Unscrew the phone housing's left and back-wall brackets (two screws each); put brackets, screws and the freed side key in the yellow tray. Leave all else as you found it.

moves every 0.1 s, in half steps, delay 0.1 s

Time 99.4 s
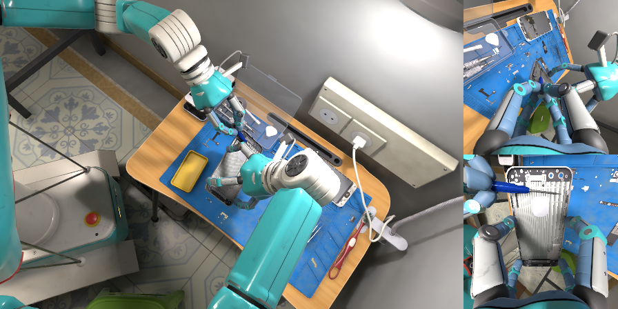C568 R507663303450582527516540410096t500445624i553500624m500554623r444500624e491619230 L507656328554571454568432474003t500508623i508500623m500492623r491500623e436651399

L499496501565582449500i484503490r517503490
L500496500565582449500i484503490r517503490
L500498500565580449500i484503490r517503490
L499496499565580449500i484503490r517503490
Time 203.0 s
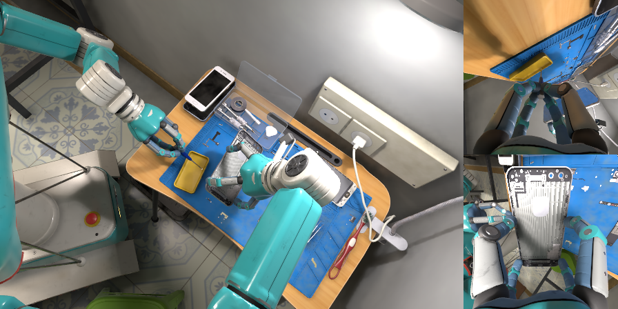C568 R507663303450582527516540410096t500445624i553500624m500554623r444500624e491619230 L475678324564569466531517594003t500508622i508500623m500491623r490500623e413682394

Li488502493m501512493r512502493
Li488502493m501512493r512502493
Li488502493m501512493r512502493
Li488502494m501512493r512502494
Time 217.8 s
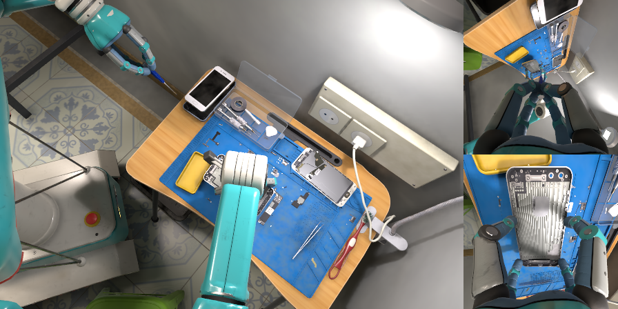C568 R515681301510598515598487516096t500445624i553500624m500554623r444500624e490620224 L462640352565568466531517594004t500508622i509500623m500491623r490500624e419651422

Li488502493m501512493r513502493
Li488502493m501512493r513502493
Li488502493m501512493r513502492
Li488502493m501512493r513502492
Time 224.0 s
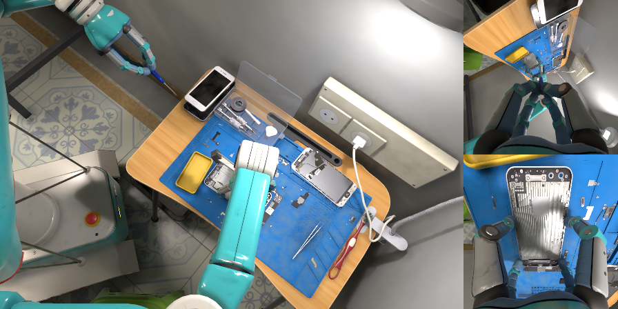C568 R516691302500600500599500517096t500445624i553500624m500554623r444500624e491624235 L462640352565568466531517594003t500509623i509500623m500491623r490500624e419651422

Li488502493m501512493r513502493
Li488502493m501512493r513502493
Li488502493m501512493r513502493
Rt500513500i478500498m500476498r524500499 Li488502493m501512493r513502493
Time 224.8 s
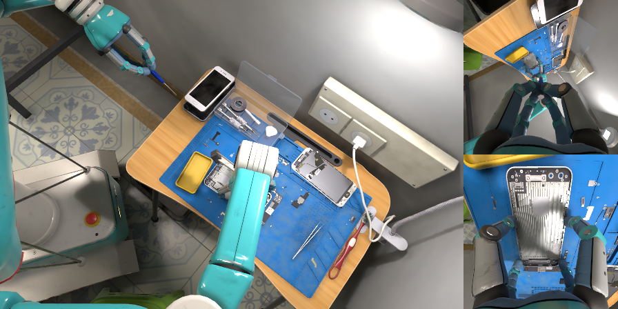C568 R515691302500600500599500516098t500443624i554500624m500555624r444500624e491624235 L462640352565568466531517594003t500509623i509500623m500491623r490500624e419651422

Rr493500499 Li488502493m501512493r513502493
Rt500499500i503500500m500503500r497500500 Li488502493m501512493r513502493
Rm500500501r500500501 Li488502493m501512493r513502493
Rt500501500i499500500m500499500r501500500 Li488502493m501512493r513502493
Rm500499500 Li488502493m501512493r513502493
Rr501500500 Li488502493m501512493r513502493
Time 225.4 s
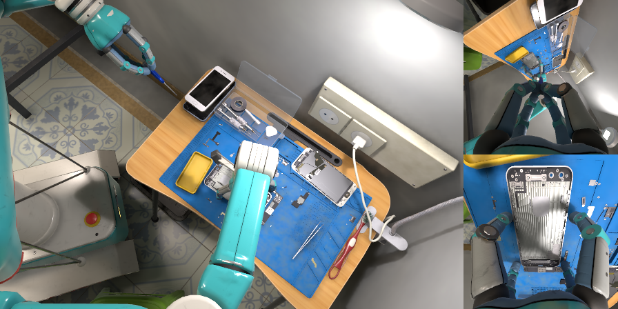C568 R515691302500600500599500517110t500438623i562500623m500562623r438500623e491624235 L462640352565568466531517594003t500509623i509500623m500491623r490500624e419651422

Li488502493m501512493r513502493
Li488502493m501512493r513502493
Li488502493m501512493r513502493
Li488502493m501512493r513502493
Li488502493m501512493r513502493
Li488502493m501512493r513502493
Li488502493m501512493r513502493
Li488502493m501512493r513502493
R500480500 Li488502493m501512493r513502493
R500456500 Li488502493m501512493r513502493
R514440482 Li488502493m501512493r513502493
R530440456 L500498500501502499500i488502493m501512493r513502493
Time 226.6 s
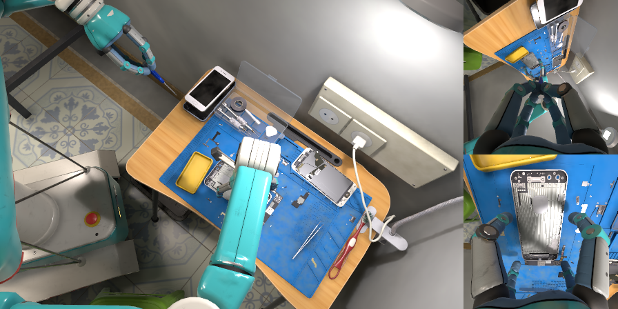C568 R516686302500600500599500517110t500438623i562500623m500562623r438500623e491622234 L462640352565568466531517594003t500509623i509500623m500491623r490500624e419651422

R549454434 L502500496516516494500i488502493m501512493r513502493
R559470422 L505504490538538485500i488502493m501512493r513502493
R558482424e495486464 L511506482550554481500i488502493m501512493r513502493
R549486434 L515510478555558483500i488502493m501512493r513502493
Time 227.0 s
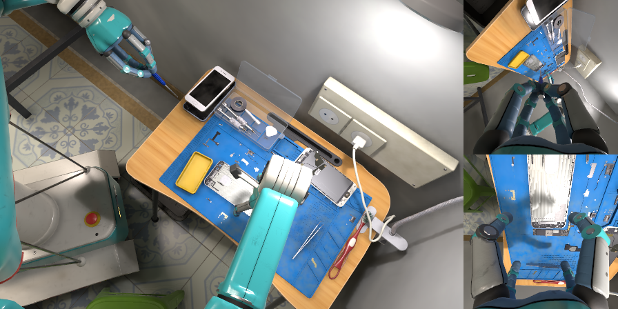C568 R527677287500600500599500516110t500438623i562500623m500562623r438500623e490618226 L463641351563570467548498588003t500509623i509500623m500491623r490500624e420649423

R535488452 L517512477556558484500i488502493m501512493r513502493
R521494467 L517514477555560486500i488502493m501512493r513502493
R512494484 L515512478552562486500i488502493m501512493r512502493
L515512478550562487500i488502493m501512493r512502493
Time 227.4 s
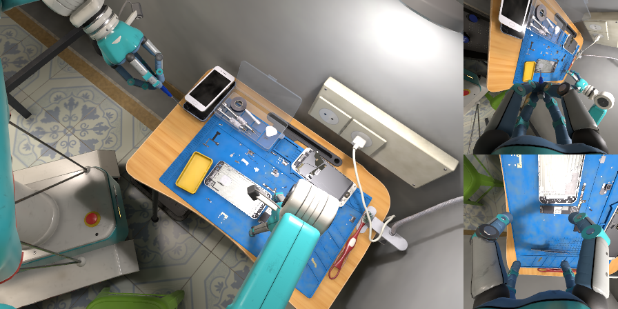C568 R534676278500600500599500517110t500438623i562500623m500562623r438500623e489616221 L467644346557577470578462551003t500509623i509500623m500491623r490500624e424641422

L517512477550562487500i488502493m501512493r513502493
L517512477549564488500i488502494m501512493r513502493
L517512477547566490500i488502494m501512493r513502493
L517512477546568491500i488502493m501512493r513502493
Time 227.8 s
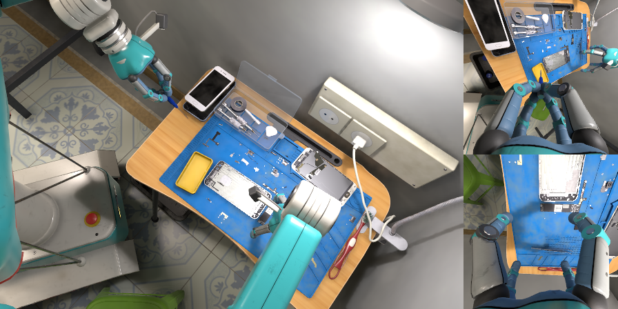C568 R534676278500600500599500517110t500438623i562500623m500562623r438500623e489616221 L470648341550582474584447494003t500509623i509500623m500491623r490500623e429635419

L517510477546568491500i488502493m501512493r512502493
L518510478543570491500i488502493m501512493r512502493
L518512478541570492500i488502493m501512493r512502493
L518512478540570493500i488502493m501512493r513502493
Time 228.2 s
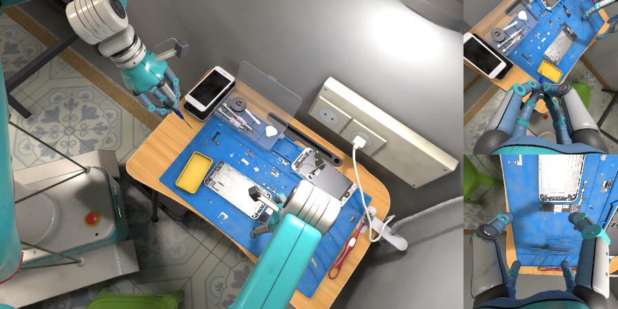C568 R534676278500600500599500517110t500438623i562500623m500562623r438500623e489616221 L474651337543588478564453438003t500509623i509500623m500491623r490500623e434629414

L518510478538572495500i488502493m501512493r513502493
L518510478538574495500i488502493m501512493r512502493
L520510477536574495500i488502493m501512493r512502493
L520510477534574496500i488502493m501512493r512502493
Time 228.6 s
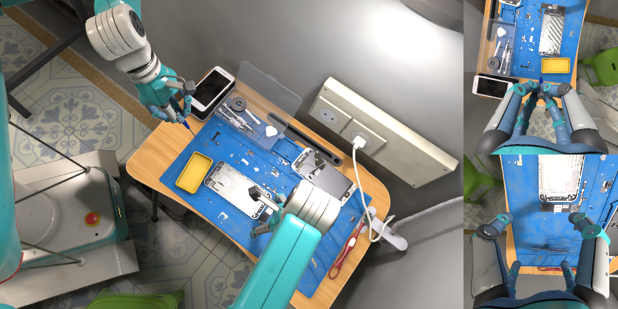C568 R534676278500600500599500517110t500438623i562500623m500562623r438500623e489616221 L478654332536592483519475405003t500509623i509500623m500491623r490500623e439624408

L520510477533574497500i488502493m501512493r512502493
L520510477531576499500i488502493m501512493r512502493
L520510477528578499500i488502494m501512494r512502494
L520510477527578500500i488502494m501512493r512502494
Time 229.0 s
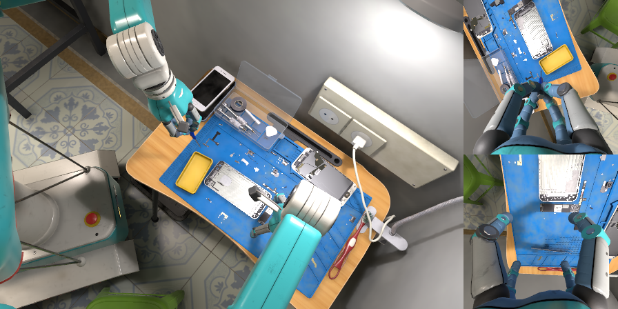C568 R534676278500600500599500517110t500438623i562500623m500562623r438500623e489616221 L483657327529595488465498406003t500509623i508500623m500491623r490500623e442620401

L521510476527576500500i488502494m501512493r512502494
L521510476525578501500i488502493m501512493r513502493
L521510476524578503500i488502493m501512493r513502493
L521512476522580504500i488502493m501512493r513502493
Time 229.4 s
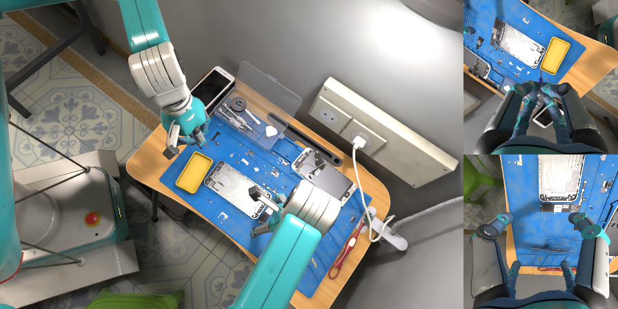C568 R534676278500600500599500517110t500438623i562500623m500562623r438500623e489616221 L487660322521597492420513441003t500508623i508500623m500491623r490500623e446617392

L520512474520580504500i488502493m501512493r513502493
L520512474518580505500i488502493m501512493r513502493
L517514477517580504500i488502493m501512493r512502493
L515520481515580502500i488502493m501512493r512502493
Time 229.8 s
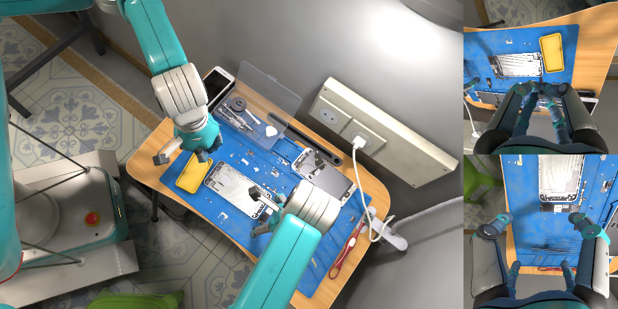C568 R534676278500600500599500517110t500438623i562500623m500562623r438500623e489616221 L492664317514599496401514498003t500508623i508500623m500491623r490500623e448616382

L511522488513580502500i488502493m501512493r513502493
L505520493510580499500i488502493m501512493r512502493
L503514497506558497500i488502493m501512493r512502493
L500508500503526497500i488502493m501512493r512502494
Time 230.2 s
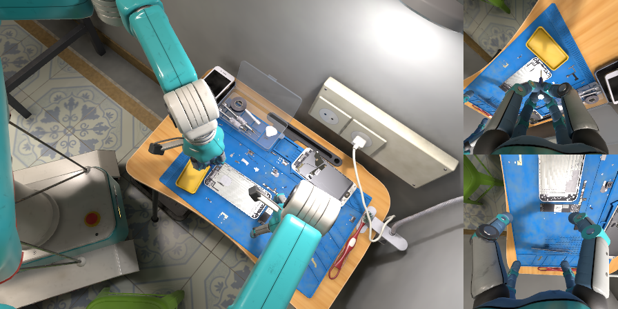C568 R534676278500600500599500517110t500438623i562500623m500562623r438500623e489616221 L494668315511599497416511553003t500508623i508500623m500491623r490500623e449617377

Li488502493m501512493r512502494
L499498499500500500500i488502493m501512493r512502494
Li488502493m501512493r513502493
Li488502493m501512493r513502493
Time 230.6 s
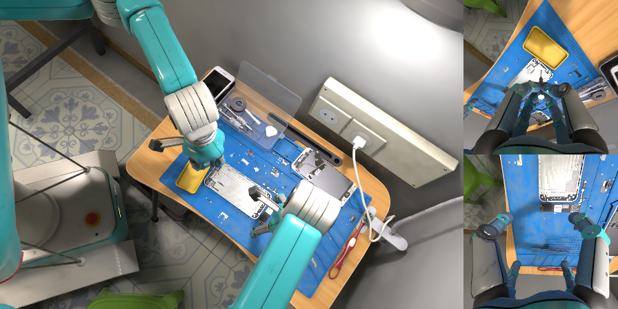C568 R534676278500600500599500517110t500438623i562500623m500562623r438500623e489616221 L494670315511599497419511558003t500508623i508500623m500491623r490500624e449618377

L499496501i488502493m501512493r513502493
Li488502493m501512493r512502493
Li488502493m501512493r512502493
Rt500499500i503500500m500501500r497500500 Li488502493m501512493r512502493
Rt500496500i511500498m500504500r487500497 Li488502493m501512493r512502493
Rt500492500i525500492m500508500r479500493 Li488502493m501512493r512502494
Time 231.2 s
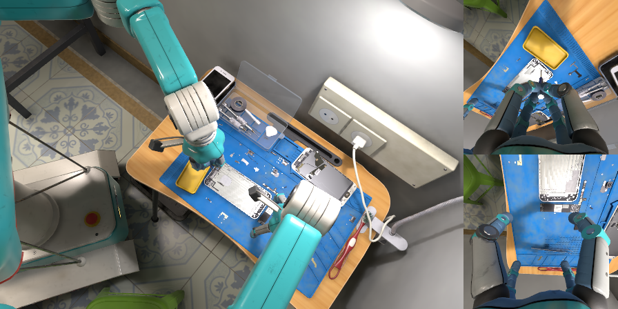C568 R534676278500600500599500517110t500438623i562500623m500562623r438500623e489616221 L494669315511599497419511558003t500508623i508500623m500491623r490500623e449618377

Rt500491500i525500490m500510500r473500489 Li488502493m501512493r512502494
Ri523500488r479500489 Li488502493m501512493r512502494
Rt500497500i514500491 Li488502493m501512493r512502493
Ri508500494r494500495 Li488502493m501512493r512502493
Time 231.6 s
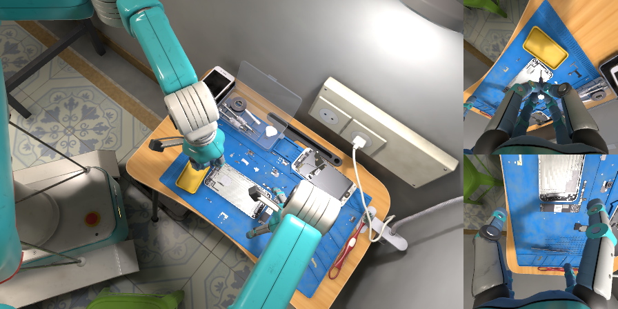C568 R534676278500600500599500517126t500428623i588500614m500572623r410500614e489616221 L494669315511599497419511558003t500508623i508500623m500491623r490500624e449618377

Rr498500498 Li488502493m501512493r512502493
Rt500502500m500498500r495500496 Li488502494m501512493r512502494
Rt500510500m500490500 L496502496499486501500i488502494m501512493r512502494
Rt500512500m500488500 L492510491497466503500i488502493m501512493r512502494
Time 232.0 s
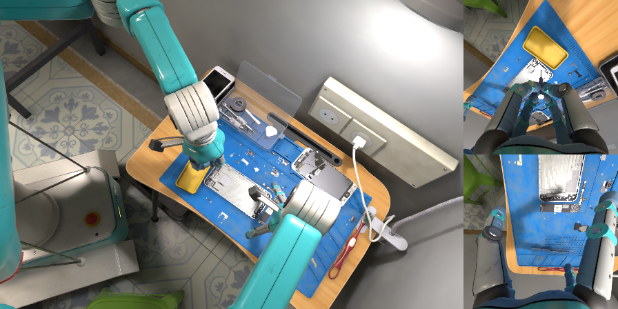C568 R534676278500600500599500517126t500428623i596500609m500572623r407500612e489616221 L494669315511599497419511558003t500508623i508500623m500491623r490500623e449618377

Rt500511500m500489500 L492512491496468501500i488502493m501512493r512502494
Rt500508500m500489500 L495506494i488502493m501512493r512502493
Rt500506500m500489500 L497500497500496500500i488502493m501512493r512502493
Rt500505500m500489500 Li488502493m501512493r512502493
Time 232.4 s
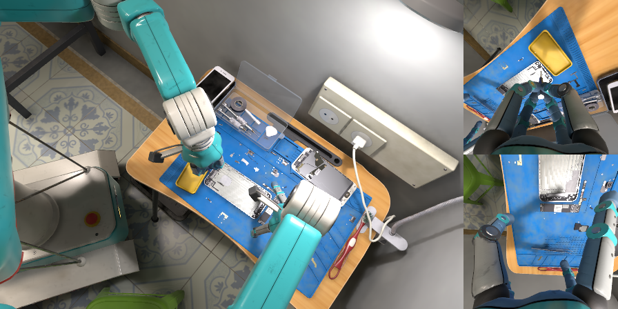C568 R534676278500600500599500517104t500442624i596500609m500559623r405500609e489616221 L493672313511599497410511542003t500508623i508500623m500491623r490500624e449619376

Rt500505500m500489500 Li488502493m501512493r512502494
Rt500506499m500489497 Li488502493m501512493r512502494
Rt500507499m500489494 Li488502493m501512493r512502494
Rt500508500m500488491 Li488502493m501512493r512502493
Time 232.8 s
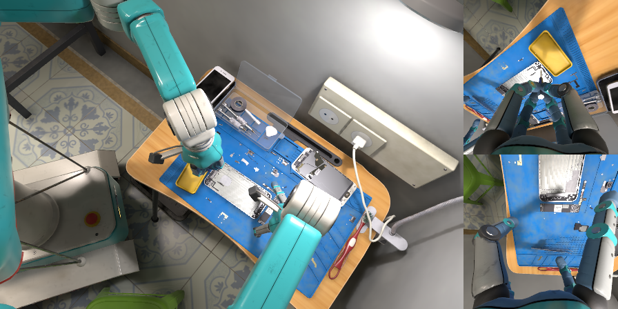C568 R534676278500600500599500517084t500448623i596500609m500545623r405500609e489616221 L493672313511599498410511541003t500508623i508500623m500491623r490500624e449619376

Rt500508498m500487490 Li488502493r512502493
Rt500508497m500488493 Li488502493r512502493
Rt500509493m500489496 Li488502493r512502494
Rt500512491m500490499 Li488502493r512502494
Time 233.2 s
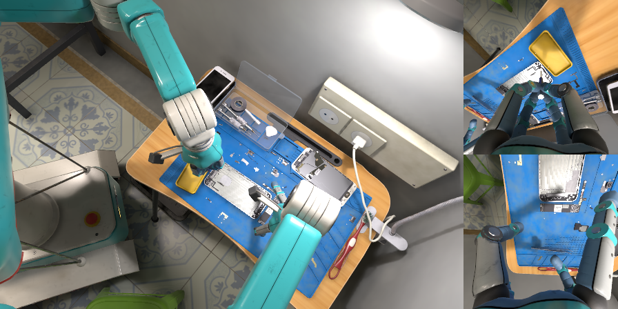C568 R534676278500600500599500517058t500458621i596500609m500530612r405500609e489616221 L493672313511599498410511541003t500508623i508500623m500491623r490500623e449619376

Rt500512492m500487500 Li488502493r512502494
Rt500509495m500495500 Lt500491495i488502493r512502493
Rt500506498m500494500 L499498501i488502493r512502493
Rt500505499m500496499 L501502501i488502493r512502493
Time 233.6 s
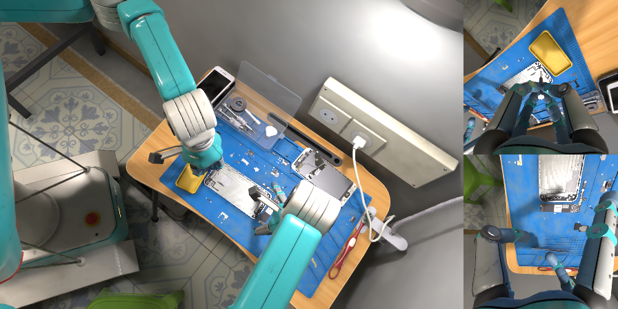C568 R534676278500600500599500517032t500472612i596500609m500518612r405500609e489616221 L493672313511599498410511541003t500508623i508500623m500491623r490500624e449619376

Rt500505499 L503504500i488502493r512502494
Rt500507500 L501506499i488502493r512502494
Rt500506500m500499500 L499504499i488502493r512502494
Rt500505500 Li488502494r512502494
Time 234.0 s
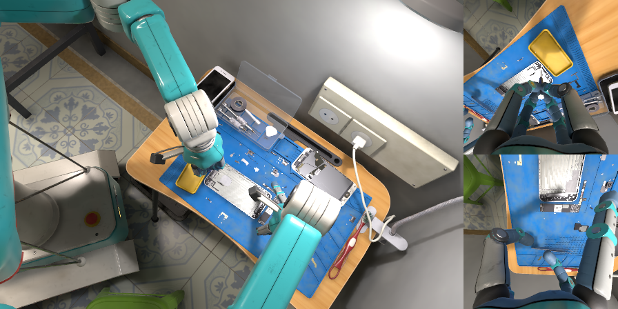C568 R534676278500600500599500517023t500478611i596500609m500515611r405500609e489616221 L493673313511599498410511541003t500508623i508500623m500491623r490500624e449620375

Rt500505500 Li488502493r512502493
Rt500501499m500497499 L499498501i488502493r512502493
Rt500504497i498500502m500492495r501500501 Li488502493r512502494
Rt500501500i500500499m500501500r499500499 Li488502493r512502494
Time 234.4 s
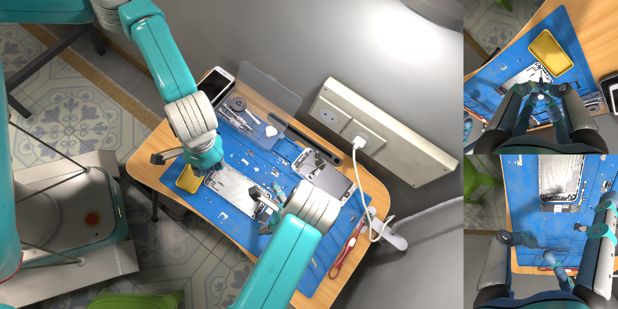C568 R534676278500600500599500517016t500484611i596500609m500514611r405500609e489616221 L493674313511599498410511541003t500508623i508500623m500491623r490500623e449620375

Rt500501501 Li488502493r512502494
L499496499i488502493r512502493
Ri503500497 L500492500i488502493r512502493
Ri503500497 L500490500i488502493r512502493
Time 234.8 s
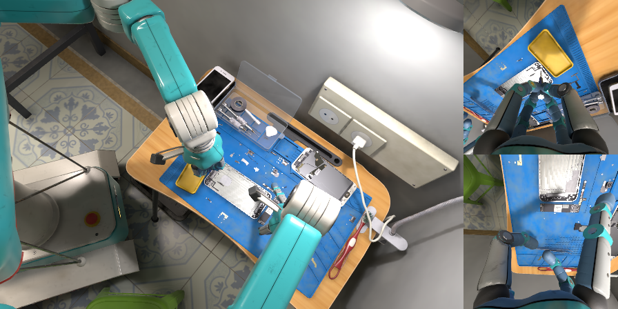C568 R534676278500600500599500517015t500485611i593500611m500514610r405500610e489616221 L493674313511599498410511541003t500508623i508500623m500491623r490500624e449620376

Li488502493r512502494
Li488502493r512502494
L500500500i488502493r512502494
L500502500i488502494r512502494
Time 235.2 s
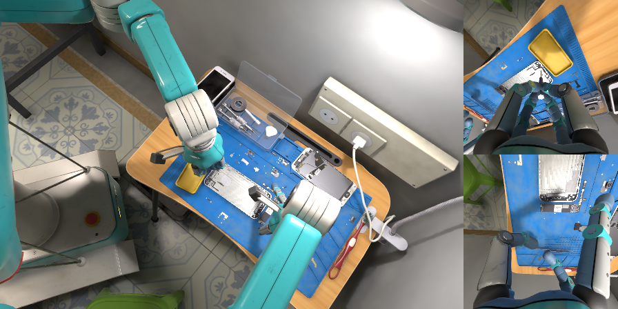C568 R534676278500600500599500517016t500485611i593500611m500514611r405500610e489616221 L493673313511599498410511541003t500508623i508500623m500491623r490500624e449620375

L497502500i488502494r512502494
Li488502493r512502493
Li488502493r512502493
L500498500i488502493r512502494
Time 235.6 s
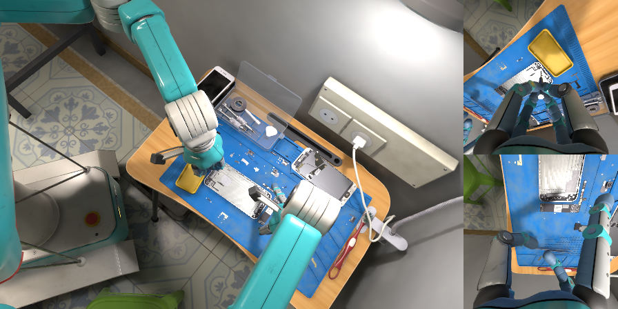C568 R534676278500600500599500517016t500485611i593500611m500514611r405500610e489616221 L493674313511599498410511541003t500508623i509500623m500491623r490500624e449620376

Li488502493r512502494
Li488502493r512502494
L499496499t500492495i488502493r512502493
L499492499i488502493r512502493
L499490499i488502493r512502493
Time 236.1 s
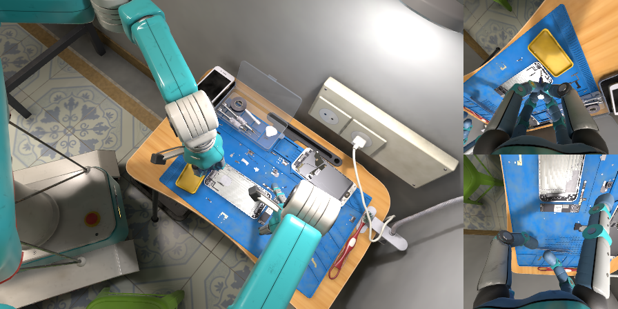C568 R534676278500600500599500517016t500485611i593500611m500514611r405500610e489616221 L493674313511599498410511541003t500508623i508500623m500491623r490500623e449620375

Li488502493r512502494
Li488502493r512502494
L500500500i488502493r512502494
L500502500i488502494r512502494
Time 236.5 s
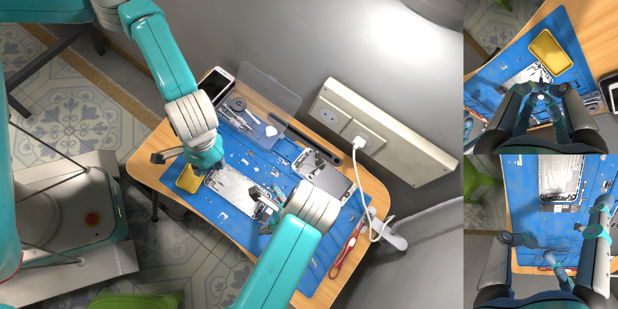C568 R534676278500600500599500517016t500485611i593500611m500514611r405500610e489616221 L493673313511599498410511541003t500508622i508500623m500491623r490500624e449620375

L499502499i488502493r512502493
Li488502493r512502493
Li488502493r512502494
Li488502493r512502494
Li488502494r512502494
Li488502494r512502494
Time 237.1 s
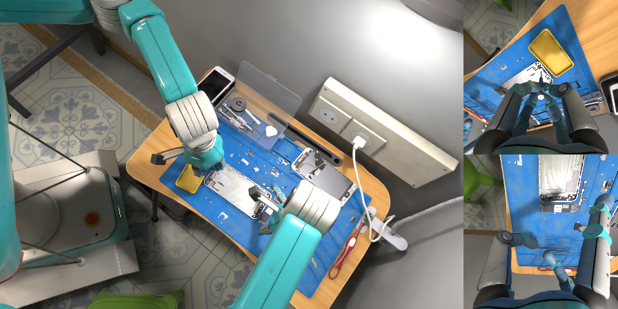C568 R534676278500600500599500517016t500485611i593500611m500514611r405500610e489616221 L493674313511599498410511541003t500508622i509500623m500491623r490500624e449620375

Li488502494r512502494
L497494500i488502493r512502494
L497490500t500492496i488502493r512502494
Li488502493r512502494
L500496500i488502493r512502494
L500502500i488502493r512502493
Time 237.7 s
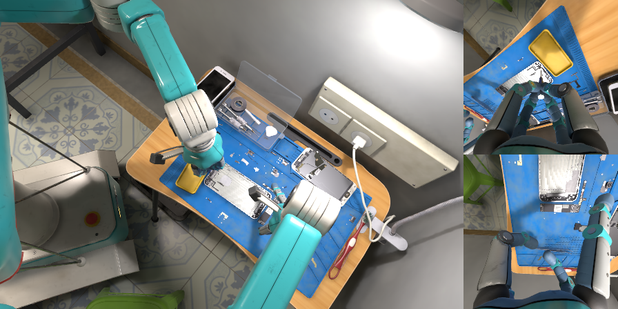C568 R534676278500600500599500517016t500485611i593500611m500514611r405500610e489616221 L493673313511599498410511541004t500509623i508500623m500491623r490500624e449620375

L499504499i488502493r513502493
Li488502493r513502493
Li488502493r512502493
Li488502493r512502493
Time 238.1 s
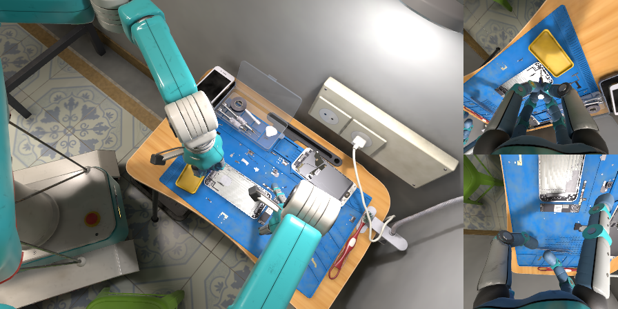C568 R534676278500600500599500517016t500485611i593500611m500514611r405500610e489616221 L493674313511599498410511541004t500508623i508500623m500491623r490500624e449620375

Li488502493r512502493
Li488502493r512502494
Li488502493r512502494
Li488502493r512502494
L500498500i488502493r512502493
L500500500500492500500i488502493r512502493
L500500500496452501500i488502493r512502493
L499498501491408502500i488502493r512502494
L497498500487384504500t500491495i487502492m500514492r514502493
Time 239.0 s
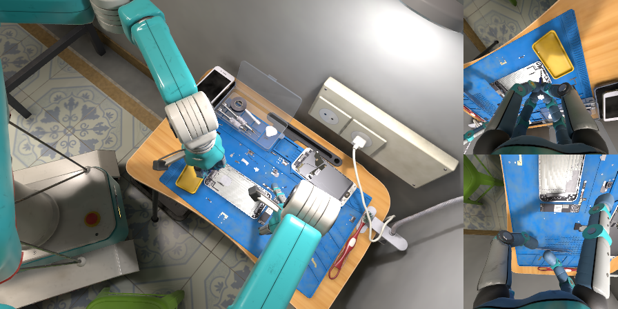C568 R534676278500600500599500517016t500485611i593500611m500514611r405500610e489616221 L493674313511599498402511519003t500508623i508500623m500491623r490500623e449620375

L497500500487380504500t500490494i485502491m500516491r515502492
L497500500487380504500t500489493i484503490m500517489r517503490
L499498501489380502500i484503490r517503490e500516500
L499496501489378502500i484503490r517503490
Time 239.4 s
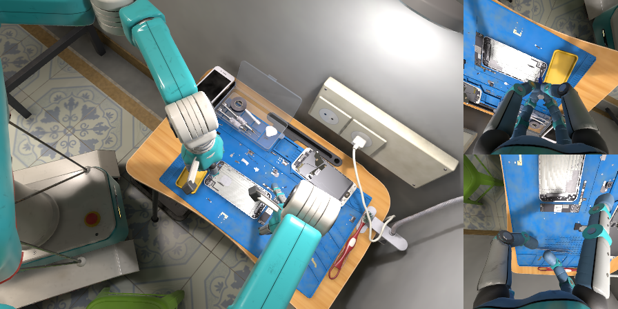C568 R534676278500600500599500517016t500485611i593500611m500514611r405500610e489616221 L493674313510599498423506436003t500508622i508500623m500492623r490500623e449622375

L497496500487378504500i484502490r517503490
L499496499487380504500i484502490m500517490r517503490
L497498497487380504500t500489494i484502490r517503490
L497498497489380502500i484502490r517503490
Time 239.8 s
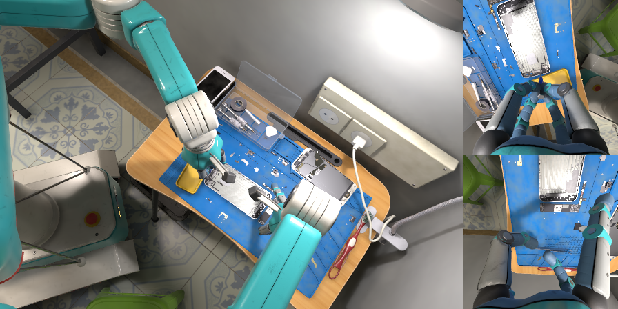C568 R534676278500600500599500517016t500485611i593500611m500514611r405500610e489616221 L493674313510599498502497400003t500508622i508500623m500492623r490500623e449625375

L499496499489380502500i484502490r517503490
L499496499487380504500i484502490r517503490e497518497
L499498499487380504500i484502490r517503490
L499498499487380504500i484502490r517503490
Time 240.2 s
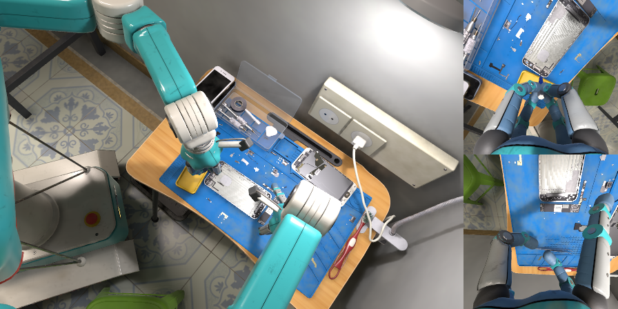C568 R534676278500600500599500517016t500485611i593500611m500514611r405500610e489616221 L493674313510599497578490438003t500508622i508500623m500492623r490500623e449627375

L500498500487380504500i484502490r517503490
L500496500487380504500i484502490r517502490
L500496497488378505500i484502490r517502490
L500498497490378504500i484502490r517502490e496522490
